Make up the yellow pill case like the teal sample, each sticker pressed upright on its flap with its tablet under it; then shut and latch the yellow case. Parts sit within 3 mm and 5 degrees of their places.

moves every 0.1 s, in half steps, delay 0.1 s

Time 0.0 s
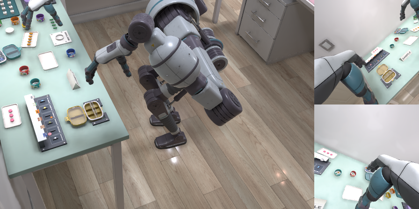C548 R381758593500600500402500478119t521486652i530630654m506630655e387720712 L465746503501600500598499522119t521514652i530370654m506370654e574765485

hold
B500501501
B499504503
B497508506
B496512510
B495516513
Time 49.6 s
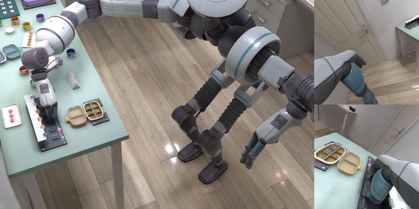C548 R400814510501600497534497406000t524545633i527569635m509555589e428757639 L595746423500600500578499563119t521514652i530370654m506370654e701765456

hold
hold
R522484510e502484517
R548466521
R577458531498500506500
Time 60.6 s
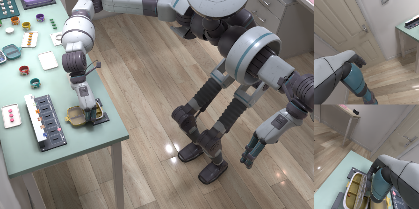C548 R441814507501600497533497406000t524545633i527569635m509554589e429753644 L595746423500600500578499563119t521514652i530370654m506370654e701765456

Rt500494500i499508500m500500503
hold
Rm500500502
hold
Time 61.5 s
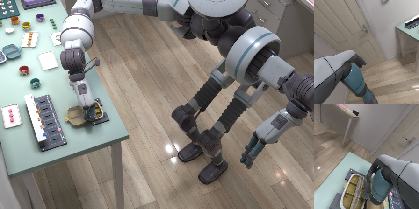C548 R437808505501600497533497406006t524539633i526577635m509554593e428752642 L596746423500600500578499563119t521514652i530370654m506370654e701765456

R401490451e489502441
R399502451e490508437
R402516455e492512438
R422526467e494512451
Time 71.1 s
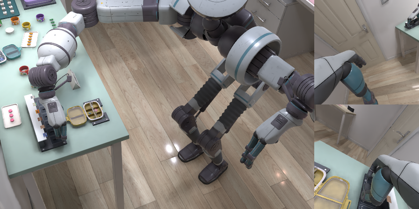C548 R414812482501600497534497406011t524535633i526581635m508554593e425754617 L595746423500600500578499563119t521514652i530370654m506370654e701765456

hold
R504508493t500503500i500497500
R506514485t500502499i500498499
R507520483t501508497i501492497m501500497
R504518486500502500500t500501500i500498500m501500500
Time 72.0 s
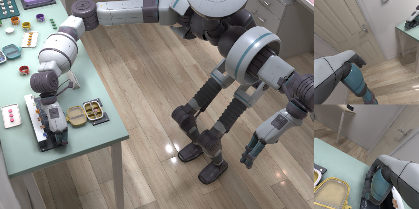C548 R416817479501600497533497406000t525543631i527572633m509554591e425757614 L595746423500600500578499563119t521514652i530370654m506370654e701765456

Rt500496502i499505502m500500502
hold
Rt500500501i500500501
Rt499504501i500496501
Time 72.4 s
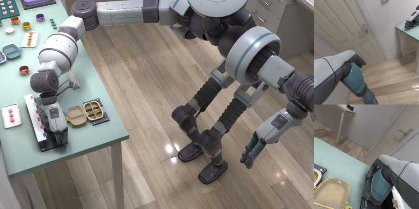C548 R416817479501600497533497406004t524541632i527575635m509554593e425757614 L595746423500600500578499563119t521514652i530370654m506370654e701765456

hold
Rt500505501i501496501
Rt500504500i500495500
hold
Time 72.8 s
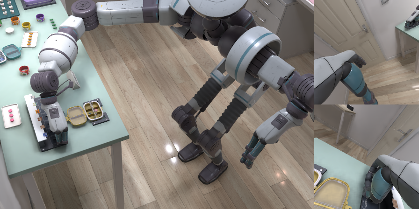C548 R416817479501600497533497406000t524546633i527570635m509554593e425757614 L595746423500600500578499563119t521514652i530370654m506370654e701765456

Rt500503500i500495500
Rt500499500i500499500
Rm500500499
R499504502t500500499i500500499m500500498
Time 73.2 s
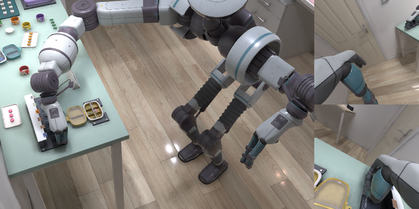C548 R416817479501600497533497406000t524546633i527568635m509554592e425757614 L595746423500600500578499563119t521514652i530370654m506370654e701765456

R499502502m500500497
R499500502
R500498500
R500494500
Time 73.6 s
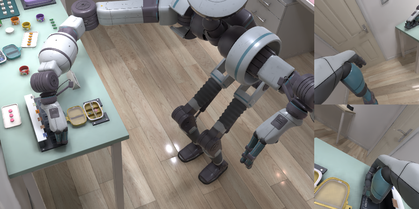C548 R416817479501600497533497406000t524546633i527568635m509554590e425757614 L595746423500600500578499563119t521514652i530370654m506370654e701765456

R500490500
R500486500
R500484500
R500488500
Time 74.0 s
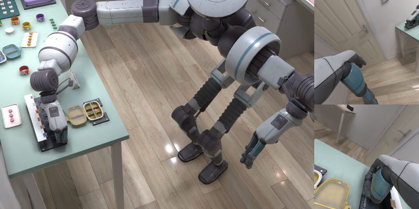C548 R416814479501600497533497406000t524546633i527568635m509554590e425756614 L595746423500600500578499563119t521514652i530370654m506370654e701765456

hold
hold
R518486511e498484514
R537472524
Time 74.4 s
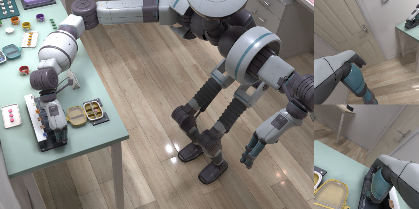C548 R417813480501600497533497406000t524546633i527568635m509554590e425755615 L595746423501600500578499563119t521514652i530370654m506370654e701765456

R546468554
R543480580
R535492596e509490598
R529500601e513488599
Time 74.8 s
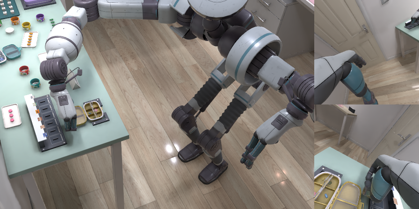C548 R425808494500600497533497406000t524546633i527568635m509554590e426752631 L595746423500600501578499563119t521514652i530370654m506370654e701765456

R527502602
R525504600
R523504591
R521506576
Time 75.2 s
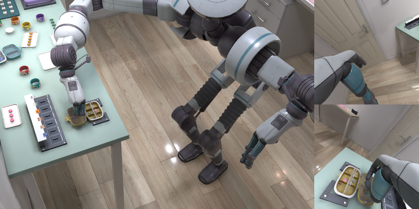C548 R430809513500600497533497406000t524546633i527568635m509554590e430751651 L595746423500600501578499563119t521514652i530370654m506370654e701765456

R518512550
R514520526
R512524509
R510520503e501502498
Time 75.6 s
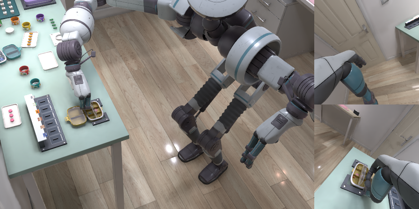C548 R434812521501600497533497406000t524546633i527568635m509554590e433752658 L595746423500600500578499563119t521514652i530370654m506370654e701765456

R504512499e499498496
R502504501e499496496
hold
hold
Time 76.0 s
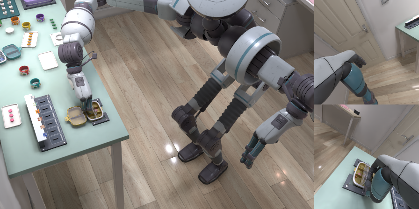C548 R434813521501600497533497406000t524546633i527568635m509554590e433752658 L595746423500600500578499563119t521514652i530370654m506370654e701765456

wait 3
Rt500499500i500501500
hold
Rt500498500i500502500
Rt500495500i499506500m500500502
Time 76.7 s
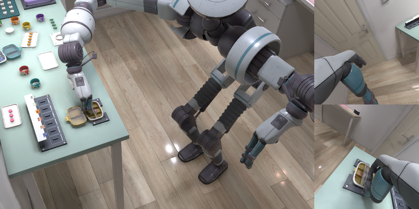C548 R434813521501600497533497406000t524545633i527569635m509554590e433752658 L595746423500600500578499563119t521514652i530370654m506370654e701765456

Rt500494500i499507500
Rm500500503
hold
Ri500501500
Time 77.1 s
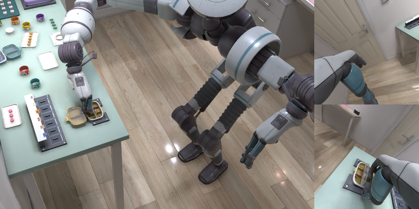C548 R434813521501600497533497406005t524540633i526576635m509554593e433752658 L595746423500600500578499563119t521514652i530370654m506370654e701765456

R498492499
R497476497
R494462482500498500500
R495458457502494501500
R497464435504488501500
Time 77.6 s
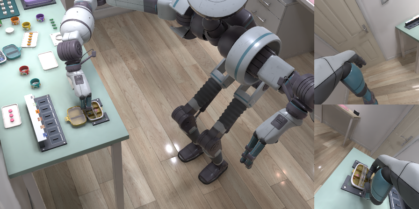C548 R433808519501600497534497406005t524539633i527576635m509554593e431751654 L595746423500600500578499563119t521514652i530370654m506370654e701765456

R497466418504486501500e473484408
R498472423504488501500e477486413
R498480444501492502500
R499488471
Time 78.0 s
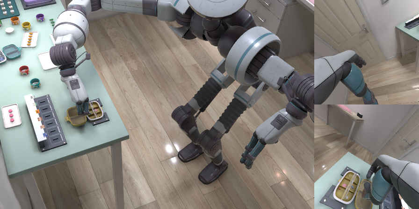C548 R433802503500600500542500409005t524539633i527576635m509554593e427749637 L595746423501600500578499563119t521514652i530370654m506370654e701765456

R498494491500498500500
hold
R500502500
hold
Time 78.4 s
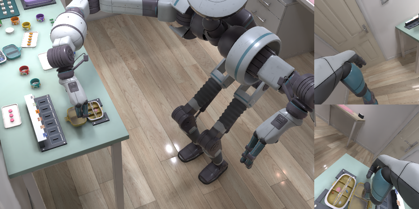C548 R433801501500600500544500410005t524539633i527576635m509554593e427749635 L595746423500600500578499563119t521514652i530370654m506370654e701765456

hold
Ri500501501
Rt515507503i499511505m499501507
Rt543526499i499540513m498514538
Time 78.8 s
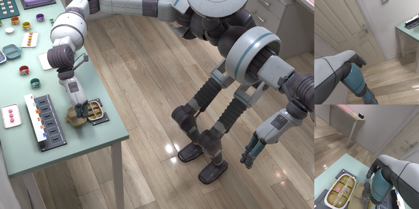C548 R433801501500600500544500410006t526540634i526579637m509554594e427749635 L595746423500600500578499563119t521514652i530370654m506370654e701765456

Rt557547486i504578500m496566561
Rt546563469i507580485m498619536
Rt513565458i510559473m500621495
Rt492548465i509526481
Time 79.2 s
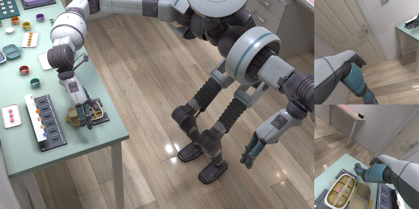C548 R433801501500600500544500410042t589602609i532666630m505663648e427749635 L595746423500600500578499563119t521514652i530370654m506370654e701765456

Rt494522479i505504496m501515489
Rt495504498i499489511m500493505
Rt497482513i490453531m499446524
Rt485464519i489416532m500394501
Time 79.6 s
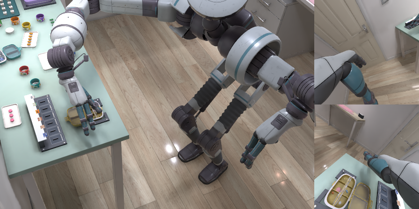C548 R433801501500600500544500410022t578622596i533660637m506669643e427749635 L595746423500600500578499563119t521514652i530370654m506370654e701765456

Rt470450512i493405519m502385458
Rt460447497i499429501m503427442
Rt468462494i501465495m502475456
Rt482481493i501486496m501496485
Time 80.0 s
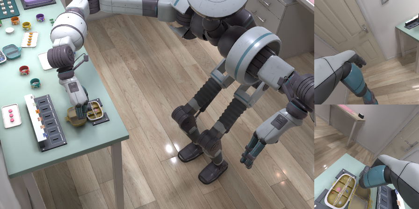C548 R433801501500600500544500410000t541562605i525565655m508556599e427749635 L595746423500600500578499563119t521514652i530370654m506370654e701765456

Rt492496496i500495499m500498494
Rt498497498
R501502502499500496500t498498499
R503506505498500491500t498498499i500499500
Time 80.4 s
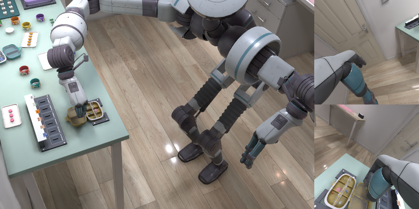C548 R433801501501600500544499410000t532555601i525561654m508554593e427749635 L595746423500600500578499563119t521514652i530370654m506370654e701765456

R506510508498502485500i500498499
R508514510497502481500t498500499
R509516513497502479500
R507516512495502478500i500501500
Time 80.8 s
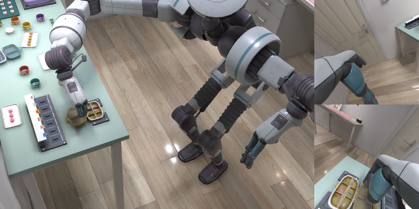C548 R435803503513599498542493410000t530554600i526559653m508554593e427753638 L595746423500600500578499563119t521514652i530370654m506370654e701765456

R509516513495504478500
R509516513496504476500
R509516513498502477500
R508516510498502477500
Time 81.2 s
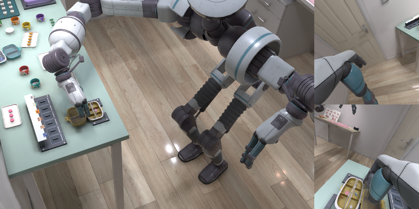C548 R437806506529596495538484409000t530554600i526559653m508554593e429758641 L595746423500600500578499563119t521514652i530370654m506370654e701765456

R508518510497502479500e505518512
R510520511497502481500
R508522508
R509528506499500496500
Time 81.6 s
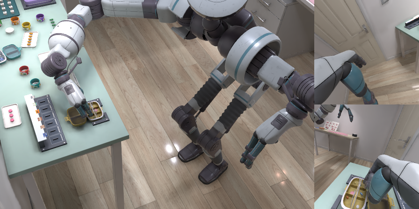C548 R440810508540591493535478409000t530554600i526559653m508554593e430762643 L595746423500600500578499563119t521514652i530370654m506370654e701765456

R506522502
R502518501
R496508499
R492504498
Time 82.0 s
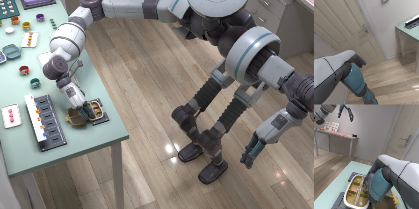C548 R440814508540591493535477409000t530554600i526559653m508554593e430764644 L595746423500600500578499563119t521514652i530370654m506370654e701765456

R490500497
R492498498
R496488499
R498476499
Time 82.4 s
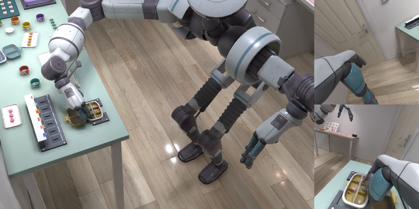C548 R439813508541591493535477409000t530554600i526559653m508554593e430764643 L595746423500600500578499563119t521514652i530370654m506370654e701765456

R500472500
R500476500e498484501
R502488501
R500494500
